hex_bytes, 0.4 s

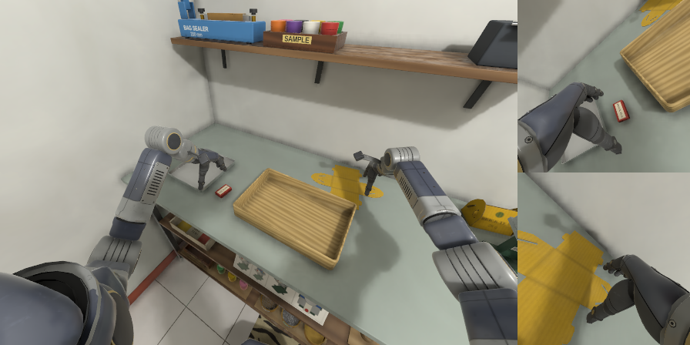R 434 537 542, 0 100 0, 38 0 92, 94, tips 15 -7 124, 21 101 126, 4 102 125, -12 102 122, -28 101 104. L -166 463 500, -1 100 -1, -54 -1 -84, 96, tips 15 12 123, 21 -106 124, 4 -106 125, -13 -107 122, -28 -104 102. Base. Camera 1372, 0 66 75, 100 0 0

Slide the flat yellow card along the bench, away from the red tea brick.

80180C81A80080080005A80080080080080080080080080080080080080080080083F68B9FC81080B95A000800800800800800800800800800800800800800800800800800800
